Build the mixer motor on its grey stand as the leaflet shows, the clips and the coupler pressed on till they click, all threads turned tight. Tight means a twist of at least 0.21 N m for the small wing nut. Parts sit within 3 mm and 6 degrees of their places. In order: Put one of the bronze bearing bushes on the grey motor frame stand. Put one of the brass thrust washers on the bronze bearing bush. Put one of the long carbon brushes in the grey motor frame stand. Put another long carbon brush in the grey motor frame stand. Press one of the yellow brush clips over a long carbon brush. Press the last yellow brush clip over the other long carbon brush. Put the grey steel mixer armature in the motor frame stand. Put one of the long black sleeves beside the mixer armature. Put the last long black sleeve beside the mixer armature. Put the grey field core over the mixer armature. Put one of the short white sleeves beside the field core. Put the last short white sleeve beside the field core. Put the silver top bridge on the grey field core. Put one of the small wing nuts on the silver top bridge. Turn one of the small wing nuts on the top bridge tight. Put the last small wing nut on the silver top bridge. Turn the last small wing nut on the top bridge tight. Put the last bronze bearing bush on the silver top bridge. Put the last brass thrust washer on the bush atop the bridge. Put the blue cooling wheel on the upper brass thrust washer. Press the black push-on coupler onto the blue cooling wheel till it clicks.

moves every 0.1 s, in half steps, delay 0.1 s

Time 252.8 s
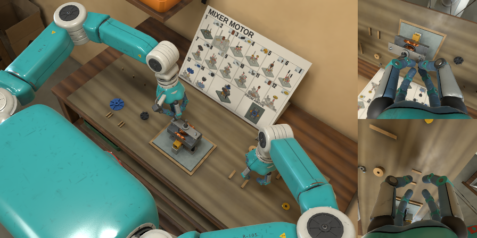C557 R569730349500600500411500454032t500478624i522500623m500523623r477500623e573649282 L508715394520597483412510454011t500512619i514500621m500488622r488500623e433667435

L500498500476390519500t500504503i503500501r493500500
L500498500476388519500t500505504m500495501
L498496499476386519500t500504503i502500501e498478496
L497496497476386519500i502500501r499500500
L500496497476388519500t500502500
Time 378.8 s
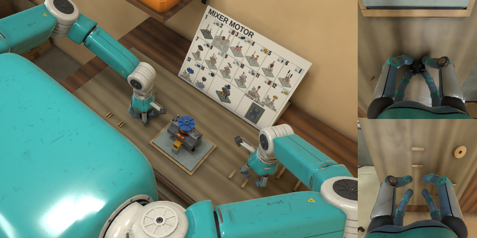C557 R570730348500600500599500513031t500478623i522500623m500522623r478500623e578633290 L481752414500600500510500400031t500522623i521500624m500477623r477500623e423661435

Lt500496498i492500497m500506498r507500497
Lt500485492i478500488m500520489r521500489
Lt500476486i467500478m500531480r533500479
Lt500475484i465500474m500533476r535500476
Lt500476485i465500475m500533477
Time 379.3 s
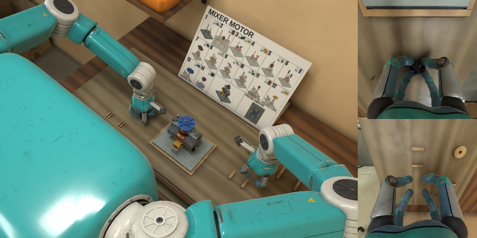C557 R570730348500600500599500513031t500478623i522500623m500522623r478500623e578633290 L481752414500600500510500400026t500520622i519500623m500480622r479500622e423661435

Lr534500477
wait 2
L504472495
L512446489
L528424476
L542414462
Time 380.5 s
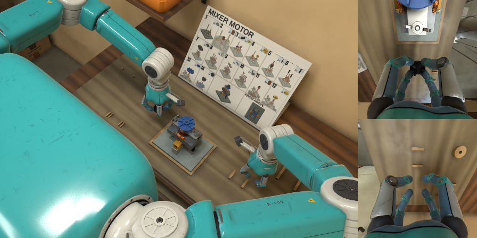C557 R570730348500600500599500513031t500478623i522500623m500522623r478500623e578634290 L496724403500600500510500401025t500519622i518500622m500480622r480500622e435646433

L556416453
L568438445
L575466440
L556498453
L530518473
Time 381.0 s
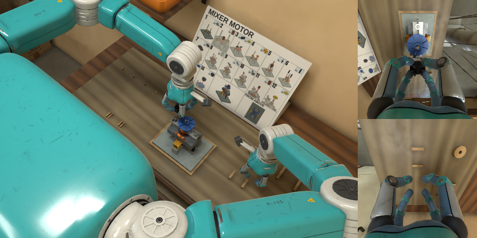C557 R570730348500600500599500513031t500478623i522500623m500522623r478500623e578633290 L513706390500600500510500401025t500519622i518500622m500480622r480500622e450638422

L511516491
hold
hold
hold
hold
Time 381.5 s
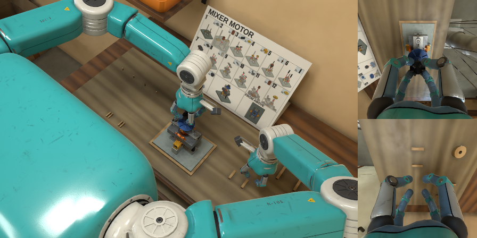C557 R570730348500600500599500513031t500478623i522500623m500522623r478500623e578634290 L517709387500600500510500401025t500519622i518500622m500480622r480500622e454640417

hold
hold
hold
L498502499
L497506497
L497506497
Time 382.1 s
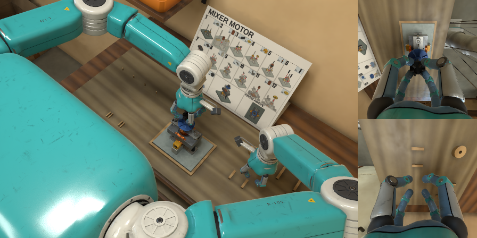C557 R570730348500600500599500513031t500478623i522500623m500522623r478500623e578633290 L517709387500600500510500401025t500519622i518500622m500480622r480500622e454640417

L498506499
L498508499
L498508499
L498504499
hold
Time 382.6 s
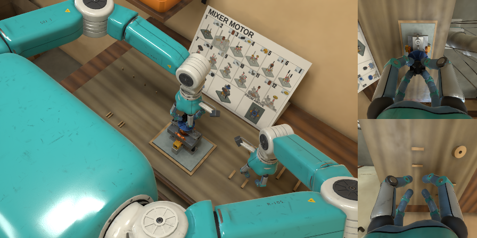C557 R570730348500600500599500513031t500478623i522500623m500522623r478500623e578634290 L517712387500600500510500401025t500519622i518500622m500480622r480500622e454642417

hold
L498502499
L498506499
L498510499
L498512499
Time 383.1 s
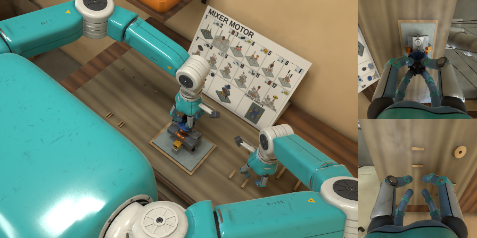C557 R570730348500600500599500513031t500478623i522500623m500522623r478500623e578633290 L517713387500600500510500401025t500519622i518500622m500480622r480500622e454642417

L498514499
L498518499t500477486i466501476m499533477r534501477
hold
hold
hold
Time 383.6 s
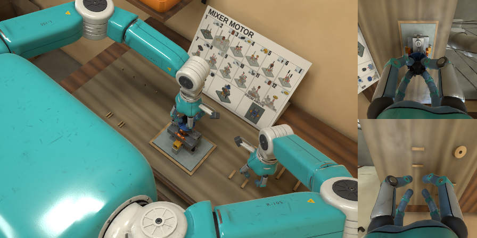C557 R570730348500600500599500513031t500478623i522500623m500522623r478500623e578633290 L517714387501600500510500401025t500519622i518500622m500481621r480500622e454643417

hold
L497508500
L497502500
L497498500
L498494499
L498494499
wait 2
L498496499t500487494i480500490m500518491r519500491
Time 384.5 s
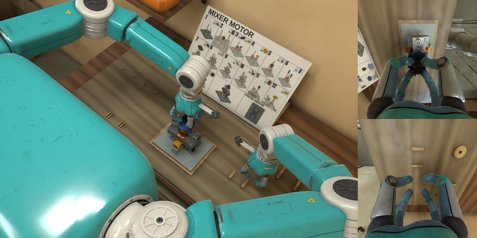C557 R570730348500600500599500513031t500478623i522500623m500522623r478500623e578634290 L517713387500600500510500401025t500519622i518500622m500481622r480500622e454643417

L498498499t500500499i499500500m500501500r501500500
Lt500501500i501500500m500499500r499500500
Lt500502500i502500500m500498500r498500500
Lt500503500i503500500m500497500r497500500
L498494499
L497472497t500502500
L494446500i504500500
L476440513t500502500m500498500r499500500
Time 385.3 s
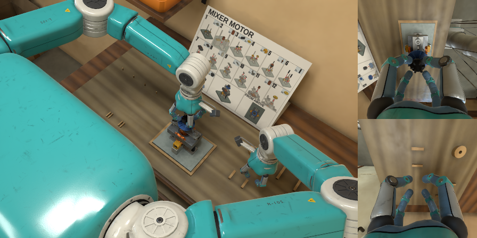C557 R570730348500600500599500513031t500478623i522500623m500522623r478500623e578634290 L517710387500600500510500401034t500524622i523500623m500476622r475500623e454641417

L451454527t500502501i504500500m500497501r498500501
L429492540t500502501
L419528546t500502501
L413546550m500499500r499500500
L415546551
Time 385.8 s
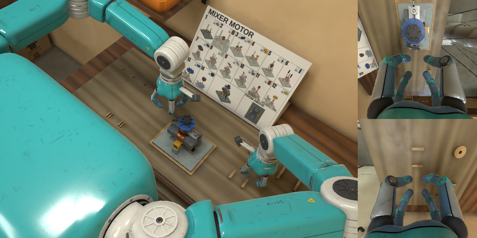C557 R570730348500600500599500513031t500478623i522500623m500522623r478500623e578634290 L501707396500600500510500401039t500527623i527500623m500474623r473500624e442637429

L415546548
L413546550
L413546550
L415546548
L416546549
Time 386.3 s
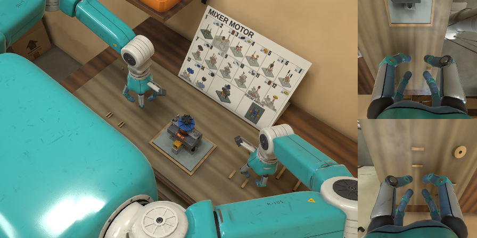C557 R570730348500600500599500513031t500478623i522500623m500522623r478500623e578634290 L478720410500600500510500401040t500527623i527500623m500473623r473500623e420642441

L417544548
L434534538
L454524526
L477510512
hold
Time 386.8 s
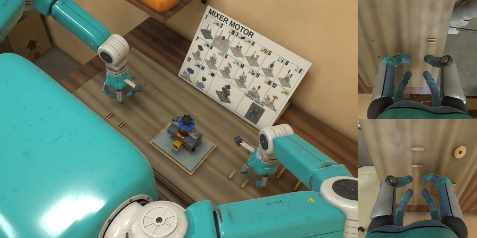C557 R570730348500600500599500513031t500478623i522500623m500522623r478500623e578633290 L461730420500600500510500401040t500527623i527500623m500473623r473500623e402645445

L498498499
hold
hold
hold
hold
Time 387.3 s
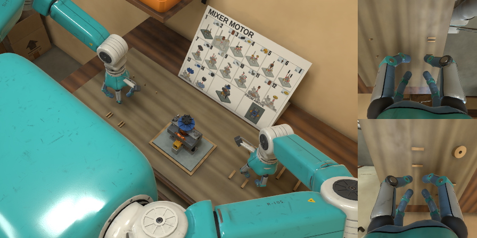C557 R570730348500600500599500513031t500478623i522500623m500522623r478500623e578633290 L461730420500600500510500401040t500527623i527500623m500473623r473500623e401645445

hold
hold
hold
hold
hold
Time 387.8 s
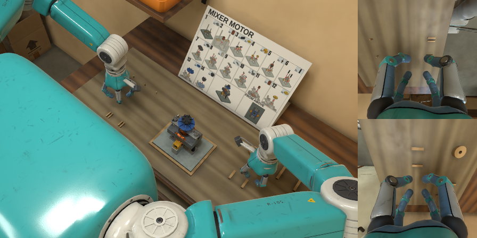C557 R570730348500600500599500513031t500478623i522500623m500522623r478500623e578633290 L461730420500600500510500401040t500527623i527500623m500473623r473500623e401645445

done
